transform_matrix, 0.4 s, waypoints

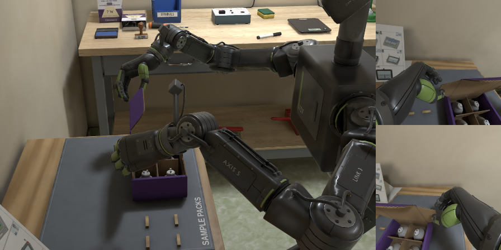R 568 -137 195, 13 69 -72, 99 -15 3, 19, tips 15 30 124, 21 64 125, 4 64 125, -12 64 122, -28 66 109. L 560 153 192, 15 -68 -72, -98 -19 -2, 20, tips 15 -29 124, 21 -65 125, 4 -64 125, -12 -64 122, -28 -66 110. Base. Camera 514 1008 754, -8 -86 -50, -100 9 0
right matrix: 0.081 0.989 0.127 0.568 0.712 -0.147 0.687 -0.137 0.698 0.034 -0.715 0.195; gripper: 0.019; thumb: 0.015 0.030 0.124; index: 0.021 0.064 0.125; middle: 0.004 0.064 0.125; ring: -0.012 0.064 0.122; little: -0.028 0.066 0.109
left matrix: 0.123 -0.981 0.148 0.560 -0.711 -0.191 -0.676 0.153 0.692 -0.022 -0.722 0.192; gripper: 0.020; thumb: 0.015 -0.029 0.124; index: 0.021 -0.065 0.125; middle: 0.004 -0.064 0.125; ring: -0.012 -0.064 0.122; little: -0.028 -0.066 0.110
base: 0.000 0.000 0.000

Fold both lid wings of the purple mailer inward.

right matrix: 0.071 0.988 0.136 0.570 0.713 -0.145 0.686 -0.119 0.698 0.048 -0.714 0.178; gripper: 0.013; thumb: 0.015 0.034 0.124; index: 0.021 0.060 0.125; middle: 0.004 0.062 0.125; ring: -0.012 0.059 0.122; little: -0.028 0.061 0.109
left matrix: 0.113 -0.981 0.159 0.560 -0.710 -0.191 -0.678 0.135 0.695 -0.036 -0.718 0.177; gripper: 0.016; thumb: 0.015 -0.034 0.123; index: 0.021 -0.064 0.125; ring: -0.012 -0.060 0.122; little: -0.028 -0.061 0.109
